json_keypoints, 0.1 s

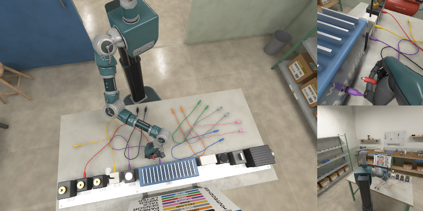R 587 -244 35, 43 -2 -90, -45 -87 -20, 2, tips 18 34 106, 19 57 108, 7 45 63, -10 42 56, -22 42 51. Base. Camera 684 -284 1142, -31 22 -92, 56 83 1
{"arm": {"points": [535.4, -241.2, 143.0, 592.1, -234.3, 36.8, 582.2, -253.4, 32.6], "thumb": [17.5, 34.3, 106.0], "index": [18.9, 57.0, 108.0], "middle": [6.8, 45.3, 62.5], "ring": [-10.0, 42.5, 56.0], "little": [-21.8, 41.6, 50.9]}, "base": [0.0, 0.0, 0.000]}

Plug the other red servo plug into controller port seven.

{"arm": {"points": [548.9, -246.8, 144.0, 604.8, -241.1, 37.5, 595.5, -258.4, 33.6], "thumb": [17.9, 38.2, 104.1], "index": [19.5, 52.7, 105.6], "middle": [6.8, 45.0, 63.0], "ring": [-10.5, 42.0, 56.5], "little": [-21.4, 41.6, 50.9]}}
